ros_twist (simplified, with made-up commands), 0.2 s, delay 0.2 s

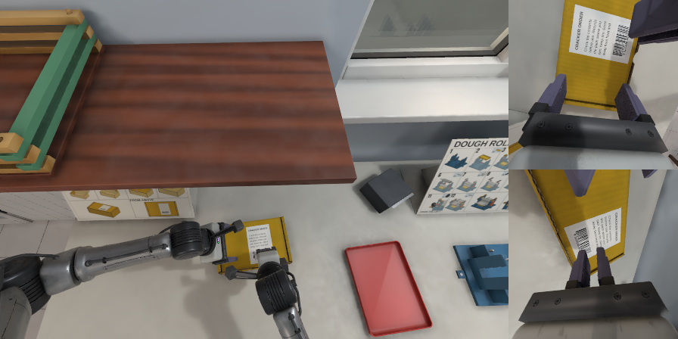R 312 -32 118, 52 9 -85, 84 14 53, 15. L 347 78 116, 10 -49 -87, -99 -17 -2, 80. Base. Head 0 63. Camera 224 0 846, 45 0 -89, 0 -100 0

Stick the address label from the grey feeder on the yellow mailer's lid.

right_twist: {linear: {x: 0.036, y: -0.250, z: 0.054}, angular: {x: 0.00, y: 0.00, z: 0.00}}
right_gripper: {position: 0.060}
left_twist: {linear: {x: -0.070, y: 0.189, z: 0.078}, angular: {x: 0.01, y: 0.06, z: 0.01}}
left_gripper: {position: 0.080}
cmd_vel: {linear: {x: 0.000, y: 0.000}, angular: {z: 0.00}}
head: {pan: 0.00, tilt: 0.00}
